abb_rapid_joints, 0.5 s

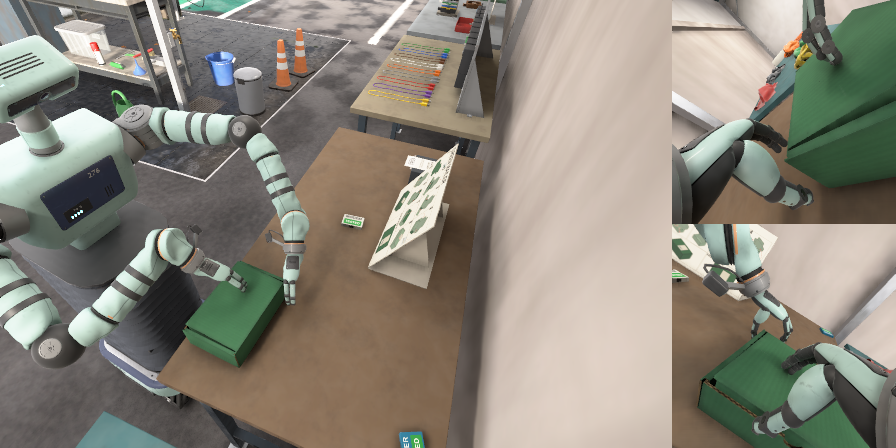R joints 62 24 -55 109 56 -105 116, 490 50 895, 5 28 -96, 100 2 6, 70, tips 13 -2 104, 18 80 105, 3 81 105. L joints 100 45 -122 69 9 26 78, 633 121 848, 10 -18 -98, -49 85 -21, 60, tips 13 -3 105, 18 -75 105, 4 -76 105. Torso joints 219. Base. Camera 965 -314 1695, -29 63 -72, 89 46 4
T_ROB_R: MoveAbsJ [61.8,23.8,-54.7,109.3,55.5,-105.1,115.5], vmax, fine, tool0;
T_ROB_R: g_MoveTo 69.9;
T_ROB_R: Set_thumb [13.0,-1.8,104.2];
T_ROB_R: Set_index [17.7,80.1,105.3];
T_ROB_R: Set_middle [3.2,81.3,105.1];
T_ROB_L: MoveAbsJ [99.5,44.6,-122.5,68.5,9.4,26.3,78.3], vmax, fine, tool0;
T_ROB_L: g_MoveTo 60.5;
T_ROB_L: Set_thumb [12.7,-2.5,104.7];
T_ROB_L: Set_index [17.5,-75.4,105.4];
T_ROB_L: Set_middle [3.9,-75.8,105.0];
Set_torso [218.8];
Set_base [0.0,0.0,0.0];

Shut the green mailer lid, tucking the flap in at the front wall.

T_ROB_R: MoveAbsJ [64.1,22.6,-51.5,103.2,68.8,-107.4,114.0], vmax, fine, tool0;
T_ROB_R: g_MoveTo 66.4;
T_ROB_R: Set_thumb [12.8,-1.9,104.2];
T_ROB_R: Set_index [17.0,80.0,105.3];
T_ROB_R: Set_middle [2.4,74.6,105.8];
T_ROB_L: Set_thumb [12.9,-2.3,104.7];
T_ROB_L: Set_index [17.5,-75.6,105.4];
T_ROB_L: Set_middle [4.0,-75.9,105.0];
Set_base [0.2,0.1,0.0];
